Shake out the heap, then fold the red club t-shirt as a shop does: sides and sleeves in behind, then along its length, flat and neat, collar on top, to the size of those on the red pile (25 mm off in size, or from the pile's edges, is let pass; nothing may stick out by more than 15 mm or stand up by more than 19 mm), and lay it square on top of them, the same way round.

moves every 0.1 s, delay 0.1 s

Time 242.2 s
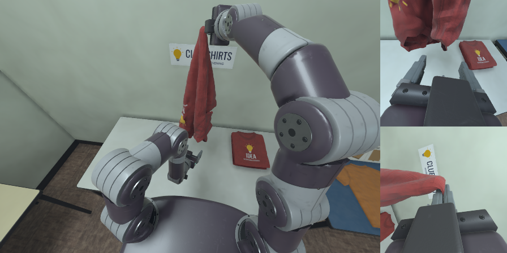C549 R519540405480531593502405532006e545535284 L507679365535541584592500462079e486587315

L506500530506489498500
L505499528505490498500
L504499525504492499500
L504499521504494499500
L503499516503496499500
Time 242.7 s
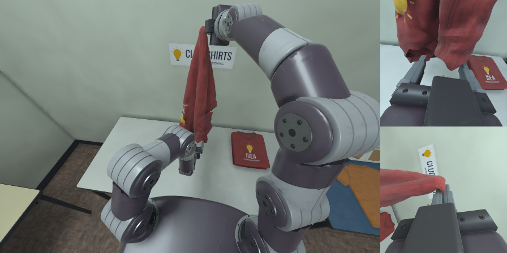C549 R519540405480531593502405532006e545535284 L509679380521532592597500478079e491593317

L501498508
L500498502501499500500
hold
L499499499500500500500
hold
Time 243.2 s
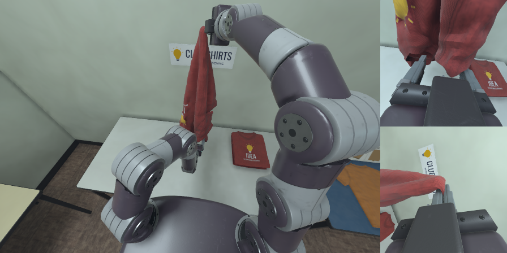C549 R519540405480531593502405532006e545535284 L510679383519530593598500480079e491594318

hold
hold
L500499498
hold
hold
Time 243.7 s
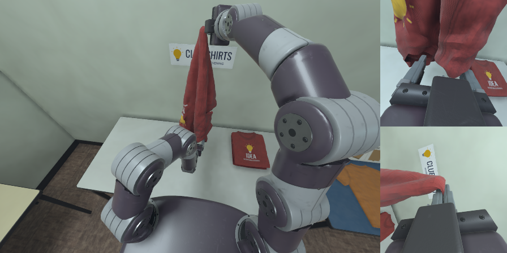C549 R519540405480531593502405532006e545535284 L510679383519531593598500480079e491594318

L500499499
L500499500500500500496
L502500504
L504500509500500500495
L505501510
L505500510
